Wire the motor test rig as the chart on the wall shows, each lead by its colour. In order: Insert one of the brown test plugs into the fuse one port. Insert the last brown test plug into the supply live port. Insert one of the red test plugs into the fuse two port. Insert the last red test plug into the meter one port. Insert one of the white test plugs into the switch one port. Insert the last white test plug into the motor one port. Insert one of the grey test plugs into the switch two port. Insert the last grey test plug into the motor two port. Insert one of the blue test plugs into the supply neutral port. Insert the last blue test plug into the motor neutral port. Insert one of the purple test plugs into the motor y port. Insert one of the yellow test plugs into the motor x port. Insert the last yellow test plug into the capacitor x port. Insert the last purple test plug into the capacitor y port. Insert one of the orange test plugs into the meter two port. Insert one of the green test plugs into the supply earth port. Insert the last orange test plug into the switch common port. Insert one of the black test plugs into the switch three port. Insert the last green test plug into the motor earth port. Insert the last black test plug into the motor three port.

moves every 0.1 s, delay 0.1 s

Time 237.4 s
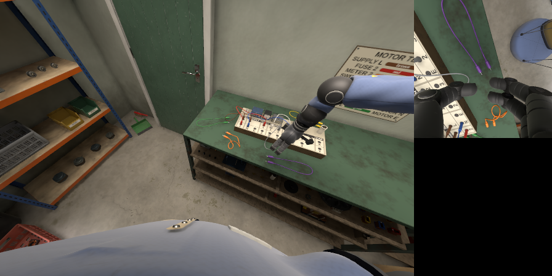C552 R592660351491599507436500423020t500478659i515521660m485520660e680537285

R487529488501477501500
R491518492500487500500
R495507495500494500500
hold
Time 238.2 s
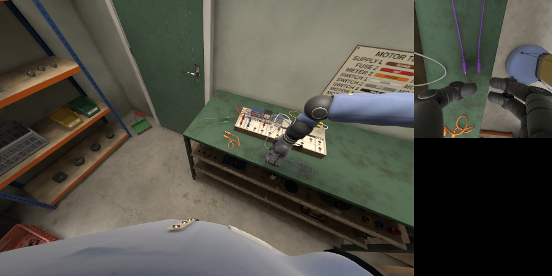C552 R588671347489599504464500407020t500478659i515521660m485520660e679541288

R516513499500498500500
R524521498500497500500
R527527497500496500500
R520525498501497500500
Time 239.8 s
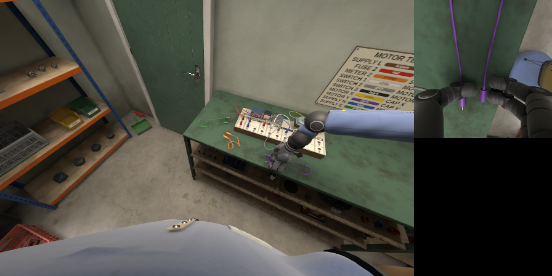C552 R598689347489599504469500405019t500479659i515520659m485520660e681550285

Rt500504500i500497502m500496500
Rt500505500i500496501m500495500
Ri500496501m500495500
Rt500503500i500496501m500495500
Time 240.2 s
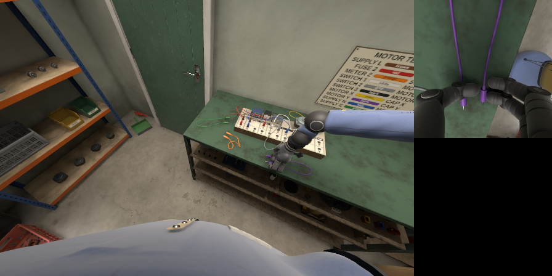C552 R598689347489599504469500405011t500483658i515517659m485516660e681550286

Rt500503500i500496501m500495500
Rt500503500i500496501m500498500
Rt500498500i500496501m500501500
Rt500498500i500496501
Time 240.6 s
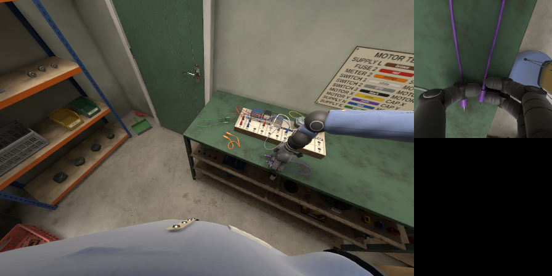C552 R598689347489599504469500405006t500485659i515513659m485514660e681550286

Ri500496501
Ri500496501
Ri500496501
Ri500496501
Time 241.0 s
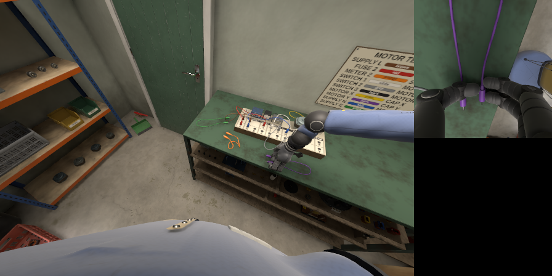C552 R598689347489599504469500405007t500483659i515508659m485515660e681550286

Ri500496501
Ri500496501
Rt500502499i500500501m500498499
Rt500505498i500499499m500497498
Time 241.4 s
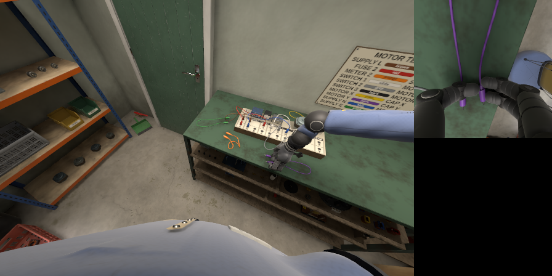C552 R598689347489599504469500405005t500482659i515505660m485515660e681550286

hold
R500497499
R499493499m500496499
R499488499t500504498
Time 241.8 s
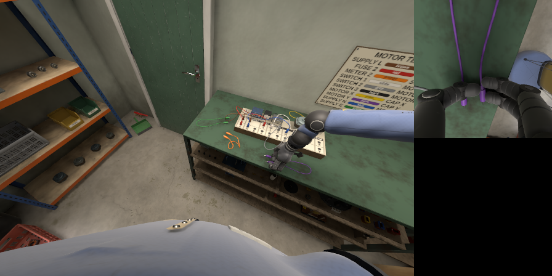C552 R598688347488599504469500405004t500484658i515506660m485514660e681549285

R499483500500502499500t500503499
R500475505498515495500m500497499e496493507
R502467510495529491500
R503459514493536490500t500503499i500497499
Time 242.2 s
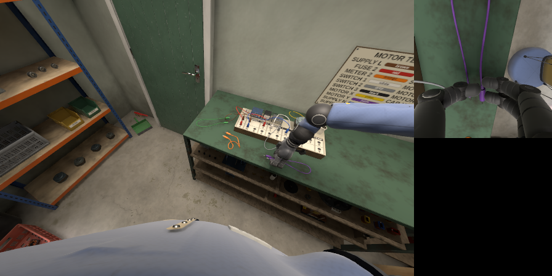C552 R598679349495600503448500414003t500485658i515507660m485514661e679545288

R505453516491539490500t500504498m500496498
R507447516489540491500t500505498i500496498e481469526
R509444514488540492500i500495498m500495498e481468522
R509442513487539494500t500506497i500495497m500495497e484472516
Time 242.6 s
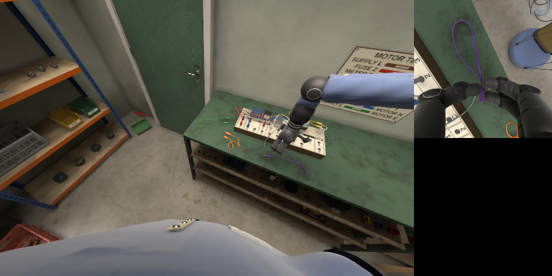C552 R603656355505599488409499459003t500485658i515506660m485514661e672533298

R510442511487538496500m500494497e487472510
R511440509486539498500t500506497i500495497e488462504
R512437508485541500500e487453499
R512434506486542502500e491452489
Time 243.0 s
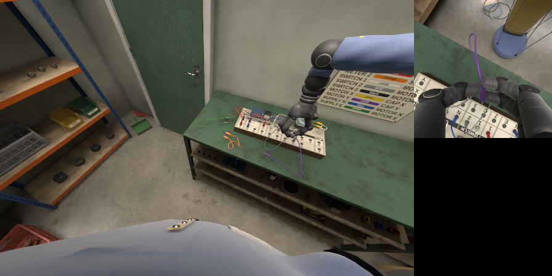C552 R607631359493594468402499518002t500485658i515506660m485514661e667516298

R513432502486542504500e499460479
R513432499487542507500e509474469
R512434497488543509500e519489459
R510441494490540510500m500494497e524497451
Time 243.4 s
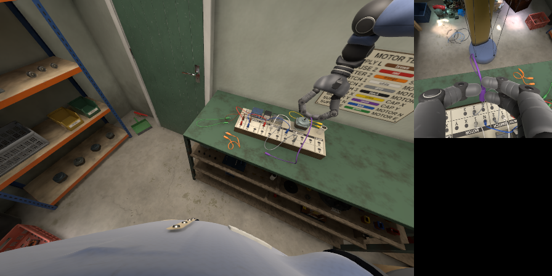C552 R613601359461586466433499574002t500485658i515506660m485514661e672503282

R507448494493536510500e527506446
R503454493495532510500e530520443
R501460492496529510500
R501464491497528509500
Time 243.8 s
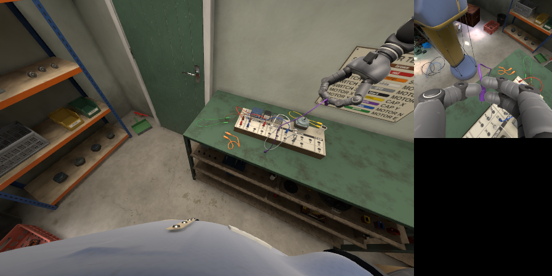C552 R614581357437576486477500597002t500485659i515506660m485514661e684510258

R500467491499528509500
R499470490500527509500
R498473489501526510500
R497478490502522508500
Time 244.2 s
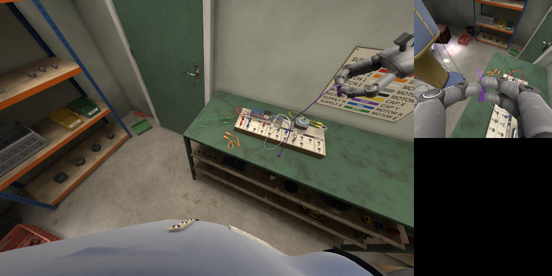C552 R614568354428568513518500598002t500485659i515506660m485513661e693529232

R497488494501512505500
hold
hold
hold
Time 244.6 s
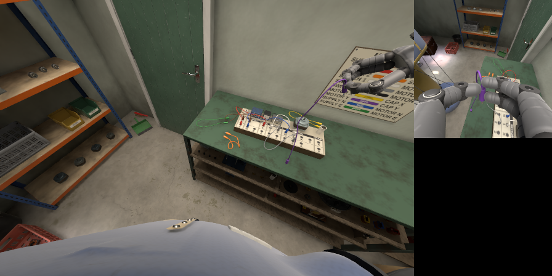C552 R614566354427565521528500596002t500485659i515506660m485513661e694533226

R499498498
hold
R498498497
R498498497
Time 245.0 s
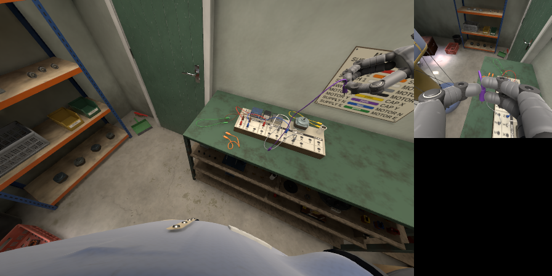C552 R614565353426564522528500596002t500485659i515506660m485513661e694534225

hold
hold
hold
hold
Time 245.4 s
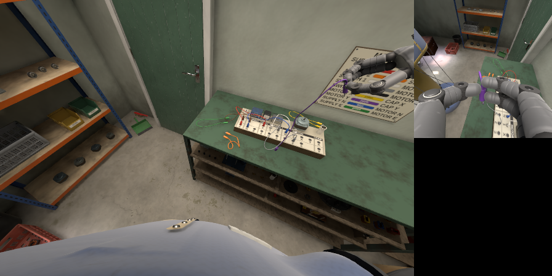C552 R614565353426564522528500596002t500485659i515506660m485513661e694534225

hold
hold
hold
hold
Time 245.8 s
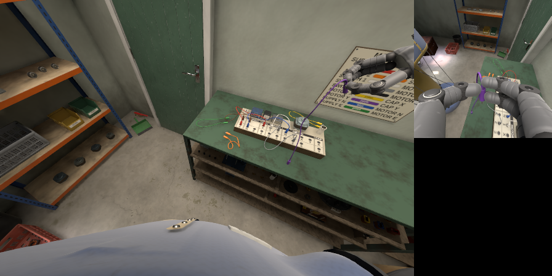C552 R614565353426564521528500596002t500485659i515506660m485513660e694534225

hold
hold
hold
hold
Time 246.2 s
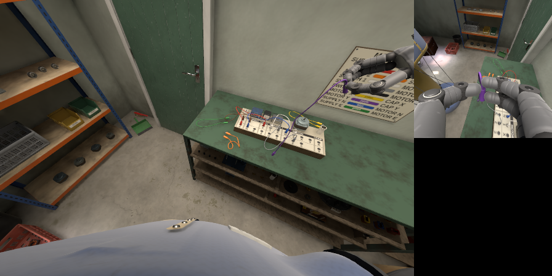C552 R614565353426564521528500596002t500485659i515506660m485513660e694534225

hold
hold
R499499499
R501499496
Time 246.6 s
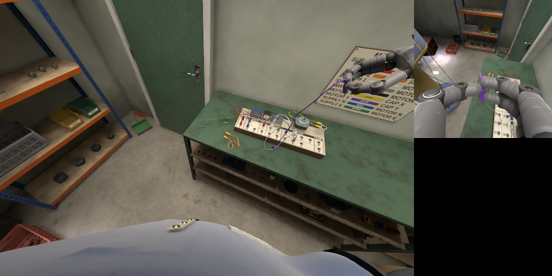C552 R614565353426564521528500596002t500485659i515506660m485513660e694534225

R504498493
R509498489
R513499486
R516500486
